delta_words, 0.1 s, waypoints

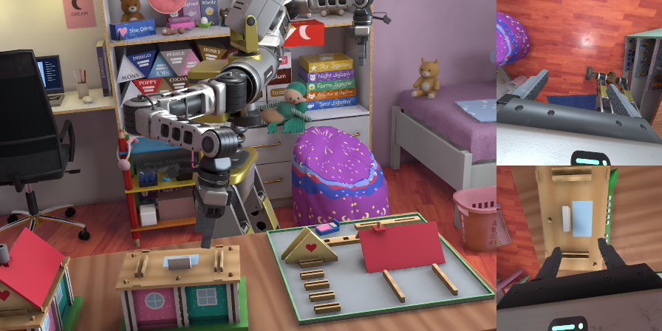R -135 609 1165, -24 97 -6, -25 0 97, 68. L 383 457 2157, 0 100 0, -24 0 -97, 110. Base. Camera 1608, -2 36 93, 100 6 0

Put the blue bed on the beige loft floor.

R right 37 down 10 away 24 ccw 9 tipright 1 L right 0 B500500500
